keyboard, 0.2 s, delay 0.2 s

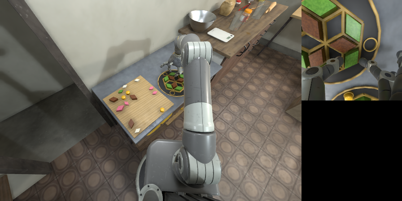R 192 740 757, -4 100 4, -67 -5 74, 39, tips 0 -32 176, 30 114 166, 0 29 179, -30 113 166. Camera 783, 0 84 54, 100 0 0

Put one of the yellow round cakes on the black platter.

> a29 r19 s17 q1 z6 index 0 3 -2 ring 0 2 -1
